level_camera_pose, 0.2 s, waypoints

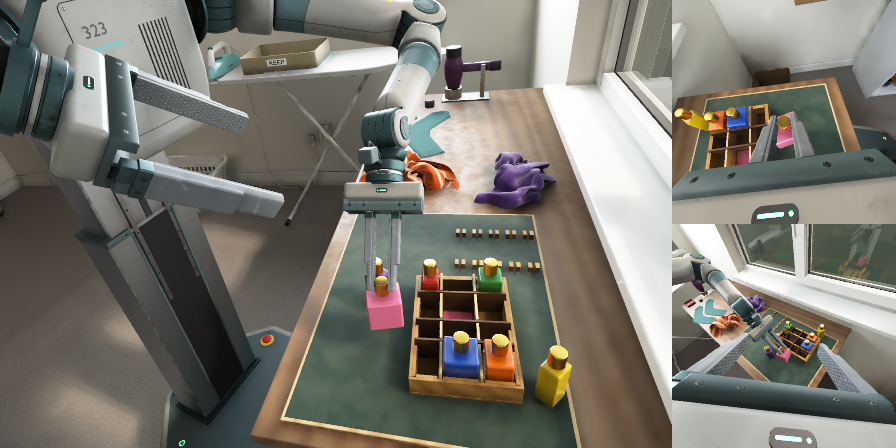R -117 177 394, 67 60 43, 33 28 -90, 128. L 3 484 517, -15 74 -65, -97 0 23, 23. Camera 636, -8 56 82, 99 15 0
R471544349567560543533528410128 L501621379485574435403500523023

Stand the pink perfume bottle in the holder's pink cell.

R471544348567560543533527410128 L506616379500574432400500500013
